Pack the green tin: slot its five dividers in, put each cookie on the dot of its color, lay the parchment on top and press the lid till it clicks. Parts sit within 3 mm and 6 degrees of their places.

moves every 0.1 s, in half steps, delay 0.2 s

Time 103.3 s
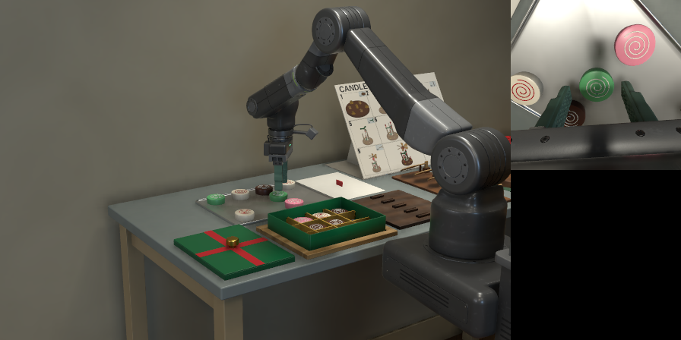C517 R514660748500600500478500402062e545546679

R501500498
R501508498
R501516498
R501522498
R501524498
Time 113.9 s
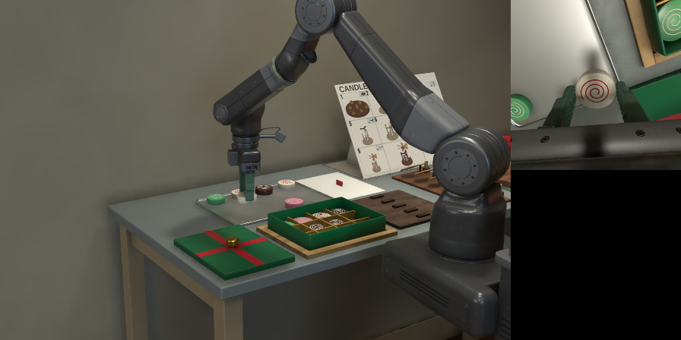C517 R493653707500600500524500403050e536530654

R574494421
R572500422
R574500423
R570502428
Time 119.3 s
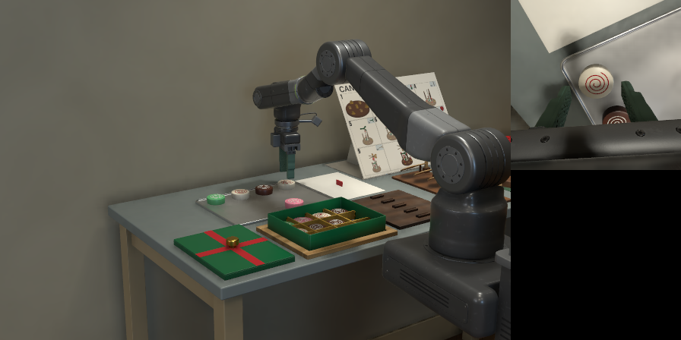C517 R519660774500600500524500403062e549566693

hold
hold
R501498496
hold
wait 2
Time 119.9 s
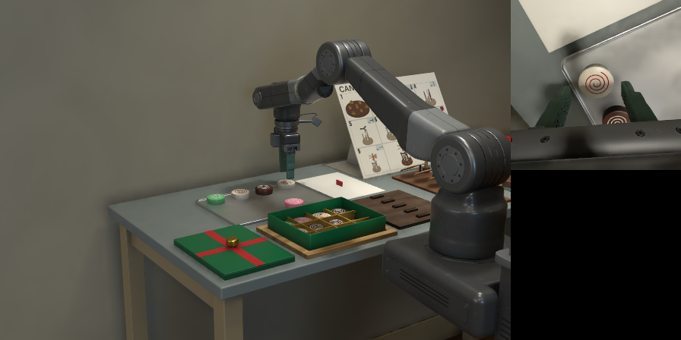C517 R519660774500600500524500403062e549566693

R501508498
R501516498
R501524498
R501526498
R501520498
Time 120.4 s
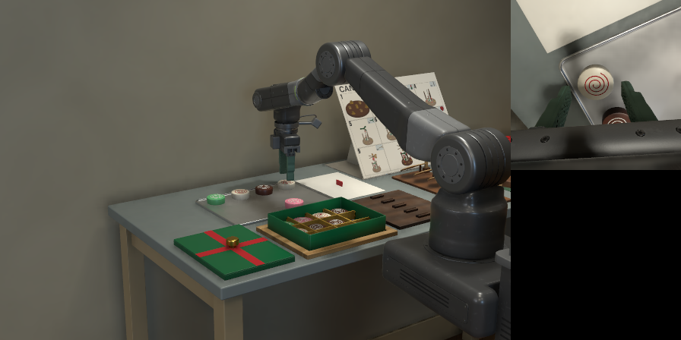C517 R519662774500600500524500403062e548568693

R501510498
hold
hold
R501498498502500501497
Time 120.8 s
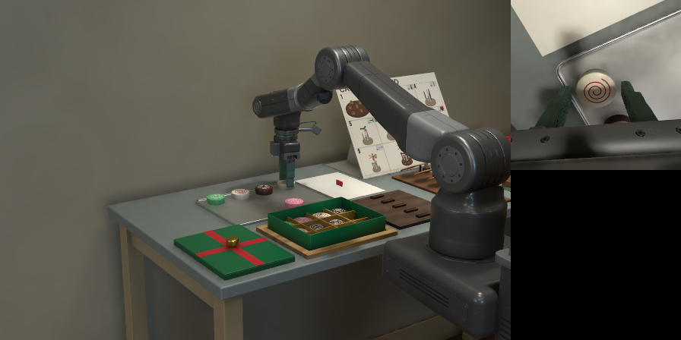C517 R519666774500600500524500403062e548570694

hold
hold
hold
R501498498500500500497
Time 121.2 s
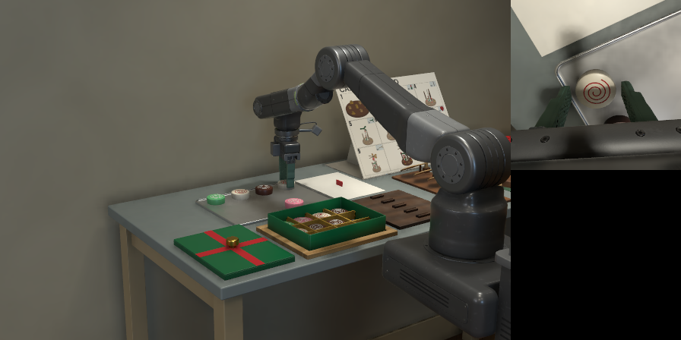C517 R519666774500600500524500403062e548569694

hold
R501500498500500500497
hold
R501498498500500500497
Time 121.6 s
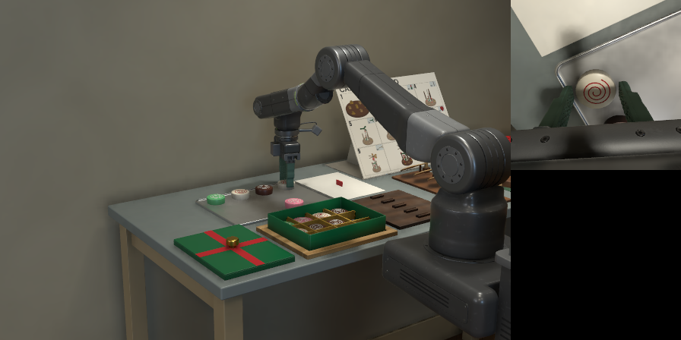C517 R519666774500600500524500403053e548569694

hold
R501498498500500500497
hold
hold
hold
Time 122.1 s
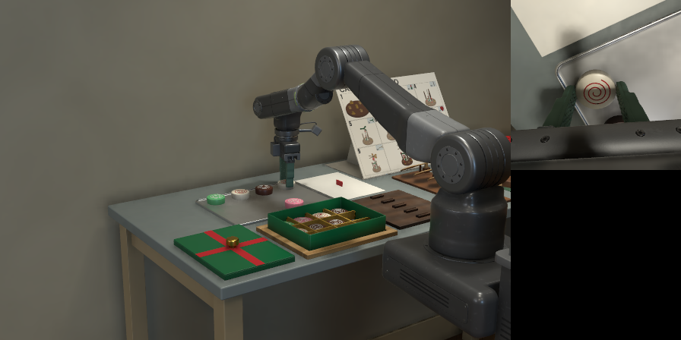C517 R519667774500600500524500403050e548569694

R500466497
R501436496
R506430489
R513446477
R527460447
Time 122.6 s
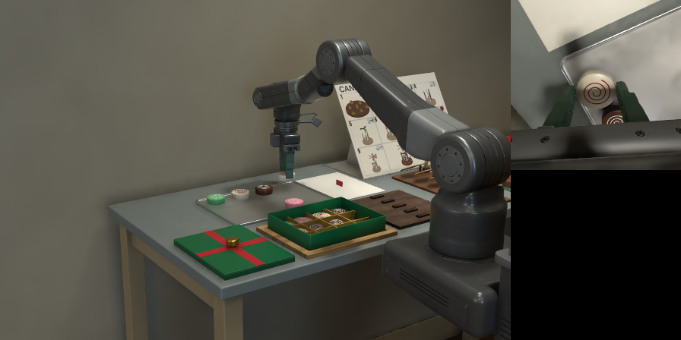C517 R520657773500600500524500403050e549563692

R541474417
R549486403
R550494402
R550498402
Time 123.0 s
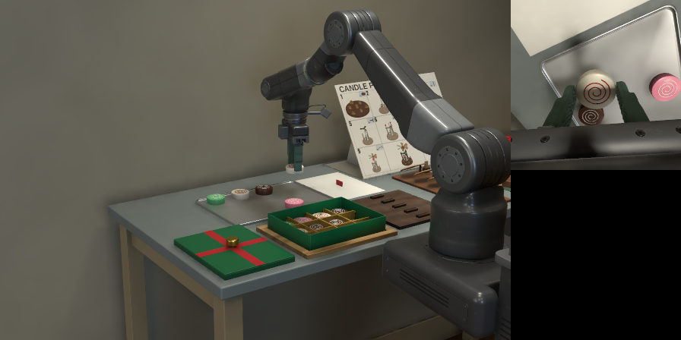C517 R527651758500600501524501403050e554543683

R549500401
R549500401
R550498402
R550498402
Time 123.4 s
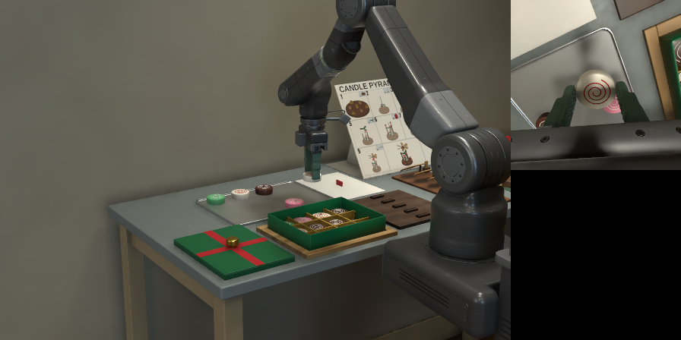C517 R536651740500600501524501403050e558531675

R549498403
R549498403
R549500403
R546502407
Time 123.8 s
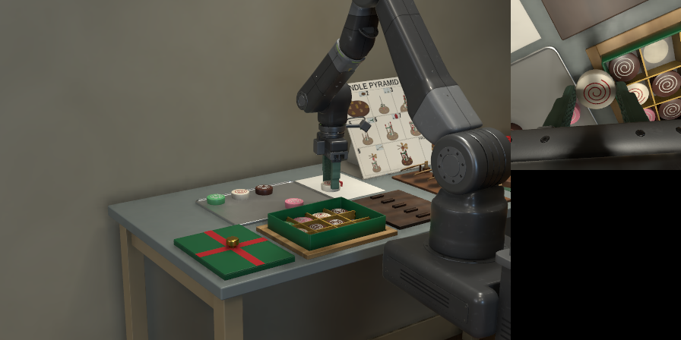C517 R548651716500600501524501403050e564518663

R541506417
R529514444
R518520468
R507524488
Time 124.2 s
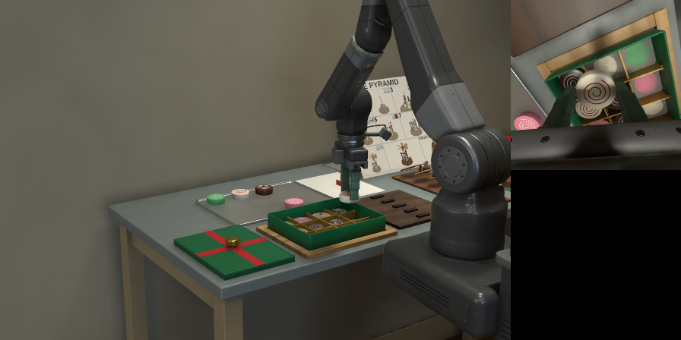C517 R556653699500600501524501403050e566513656

R502526494
R501518498
hold
hold
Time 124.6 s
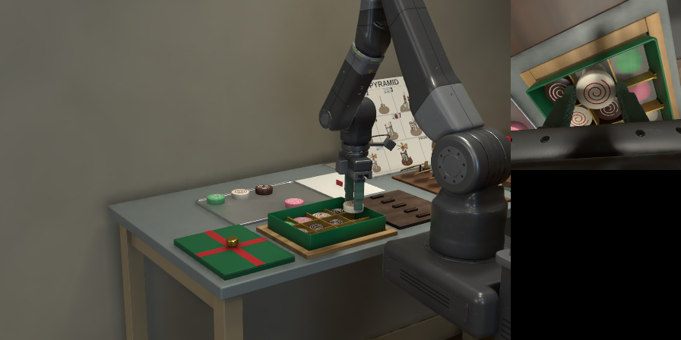C517 R557658698500600500524500403050e564515659

hold
R503506500
R504512501
R503518500
R501520498
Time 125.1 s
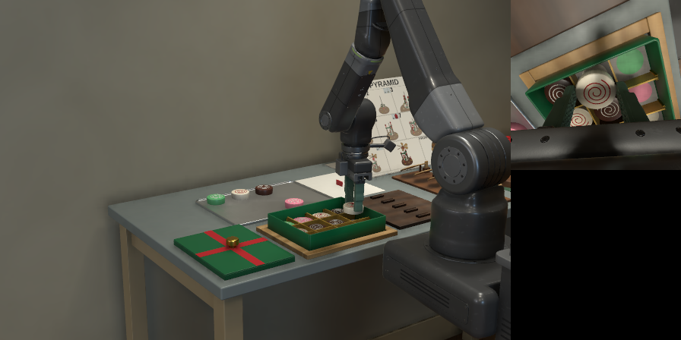C517 R558659698500600500524500403050e564516660

R500518500
R501512498500500500504
R501504498
hold
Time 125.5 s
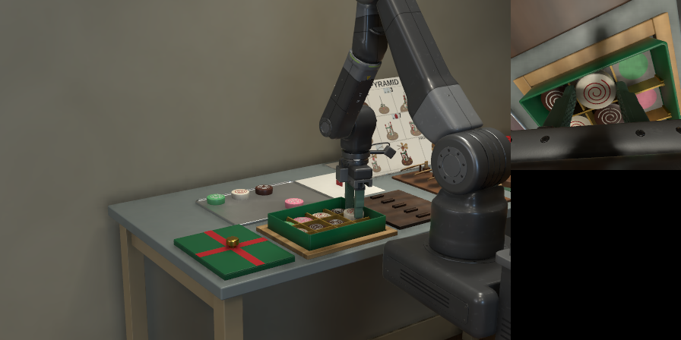C517 R558663698500600500524500403050e562519663

hold
hold
hold
hold
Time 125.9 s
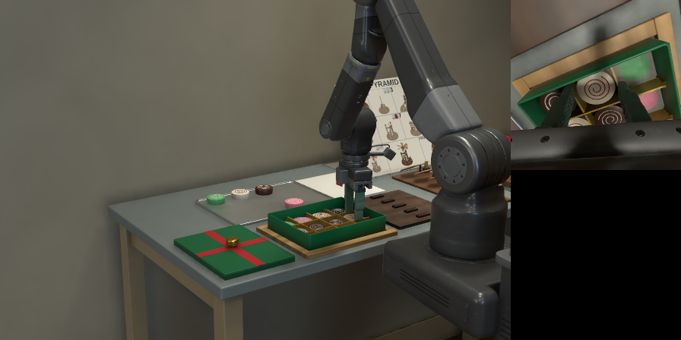C517 R558663698500600500524500403054e562519663

hold
R500472497
R495446496500500500508
R482446503500502500500
R465464515500506500500
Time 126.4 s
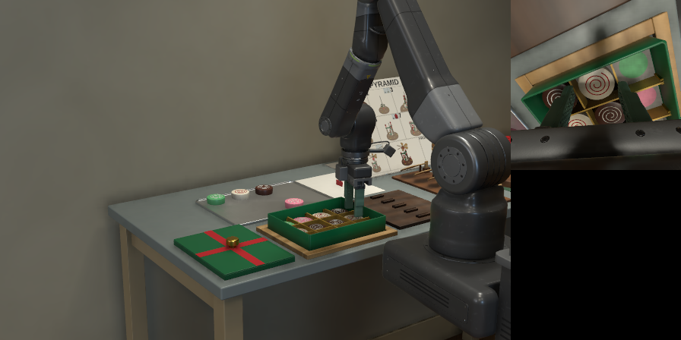C517 R557659698500600500524500403054e563518662

R437482531500510500500
R414492544500512500500
R403496548500514500500
R403498548500514500500
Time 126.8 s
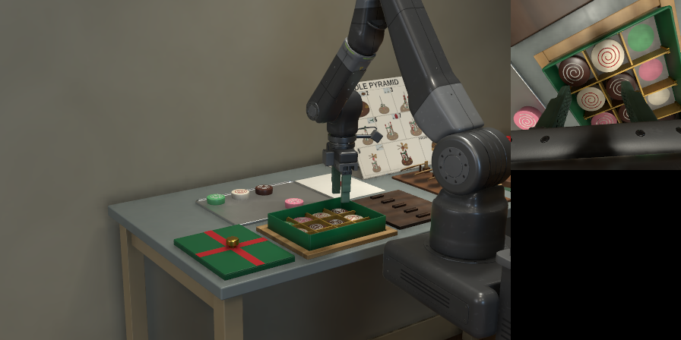C517 R544653705500600500518500402062e560516657

R403498548502514501500
R403498548502516501500
R403498548502516501500
R404500549499514502500
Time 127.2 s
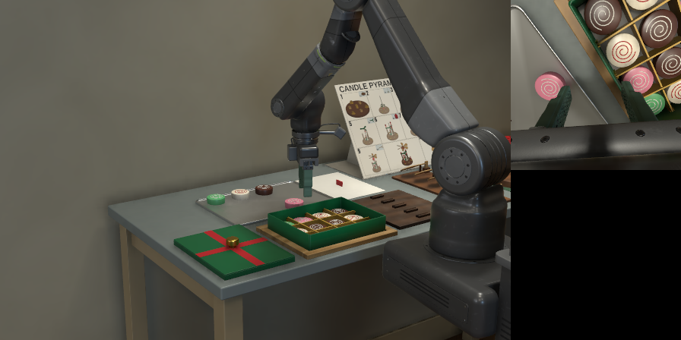C517 R523652715501600500506500400062e550524661

R404500549499514502500
R403498548502514501500
R403498548502514501500
R406498548502516501500
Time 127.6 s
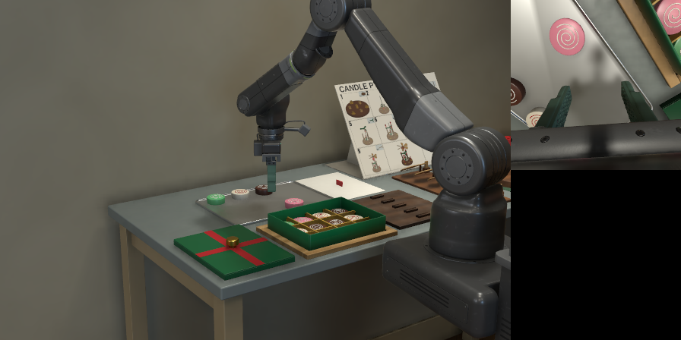C517 R502653726501600500496500400062e540535665

R406498548502516501500
R404498546502514501500
R410506546499514502500
R421512542500512503500
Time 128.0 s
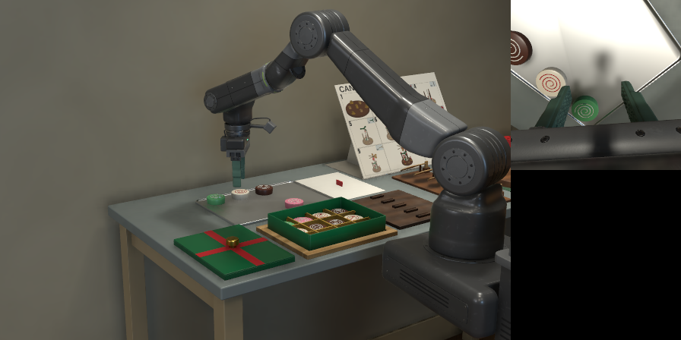C517 R481653736501600500484500401062e530552670

R448520527502508501500
R474522513502504501500
R492522507
R500520503
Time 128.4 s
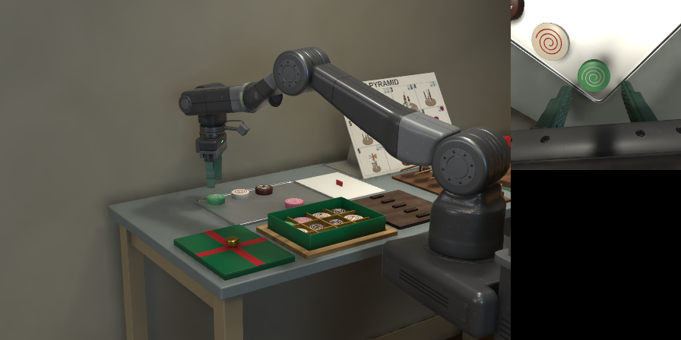C517 R468657743501600500478500402062e523570673

R503512500
hold
hold
hold
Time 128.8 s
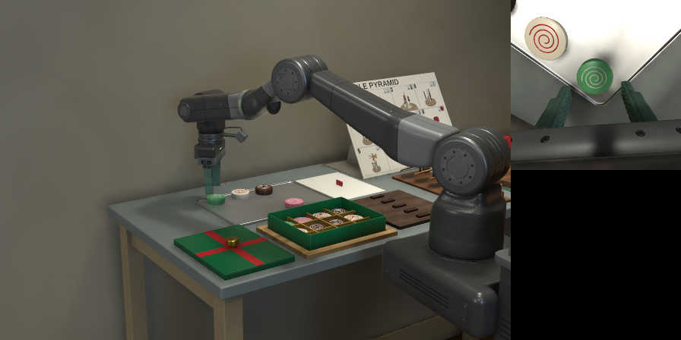C517 R468660743500600500478500403062e523572674

hold
hold
R503498500
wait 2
R504506501
R506516499
R504524498
R501524498
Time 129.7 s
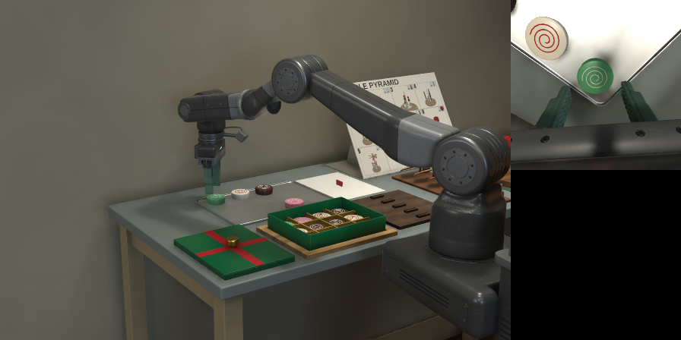C517 R468661743500600500478500403062e523573674

R501520498
R503512500
hold
hold
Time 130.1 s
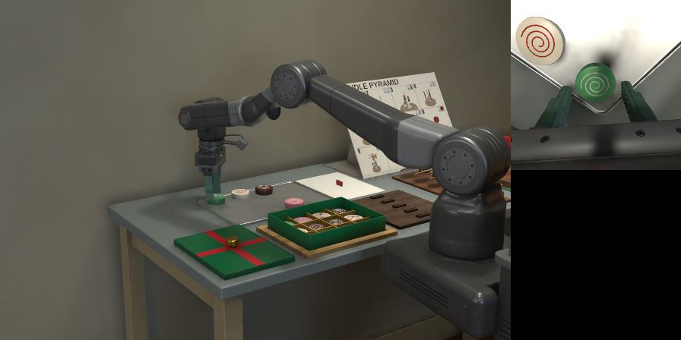C517 R468666743500600500478500403062e522576674

R503496500500500500497
hold
R502498497
hold
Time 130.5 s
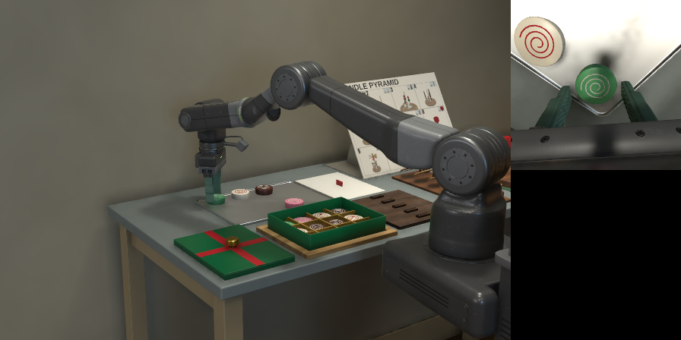C517 R468666743500600500478500402062e522576674

hold
R503498500500500500497
hold
R503498500500500500497
